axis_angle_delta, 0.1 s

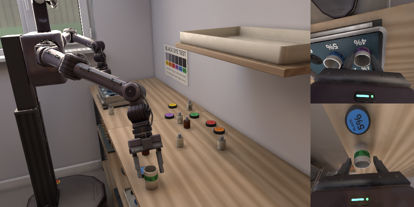R 409 -823 61, 3 -50 -87, 100 6 0, 68. L 380 283 88, 17 -3 -98, 19 98 0, 47. Base. Camera 246 -1588 587, 23 91 -33, 96 -26 -6

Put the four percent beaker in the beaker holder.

right position: 0.0 0.0 0.0; rotation: -0.69 -0.72 -0.07 0.1; gripper: 4.5
left position: 0.0 0.0 0.0; gripper: 6.8
base: 0.0 0.0 0.0
